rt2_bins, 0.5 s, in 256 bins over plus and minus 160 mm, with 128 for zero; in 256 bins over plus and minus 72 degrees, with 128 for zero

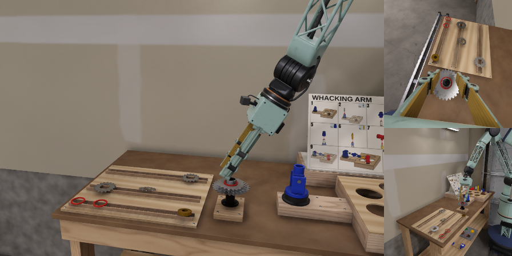R 426 577 143, -4 50 -86, 100 8 0, 56. Base. Camera -468 508 519, 94 19 -27, 20 -98 1

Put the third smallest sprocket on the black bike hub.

0 133 217 135 128 128 122 124 128 128 128
